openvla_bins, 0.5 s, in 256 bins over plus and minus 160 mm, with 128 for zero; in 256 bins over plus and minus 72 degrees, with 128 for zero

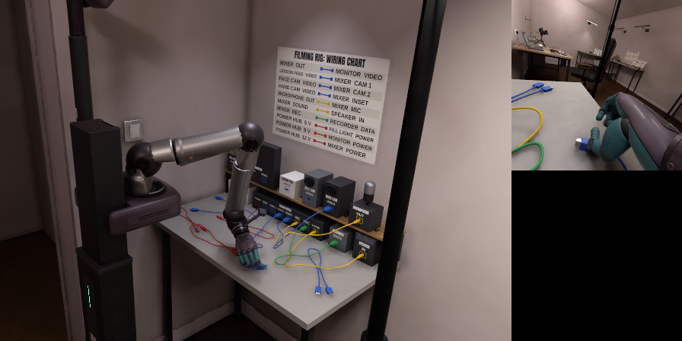R 17 344 1496, 40 91 0, 3 -1 -100, 6, tips 18 32 107, 18 62 108, 6 44 74, -10 40 66, -21 39 60. Base. Camera 858, 5 -94 -34

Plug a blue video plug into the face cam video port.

128 128 130 127 128 128 18 127 127 128 128 128 128 128 128 128 128 128 128 128 128 128 128 128 128
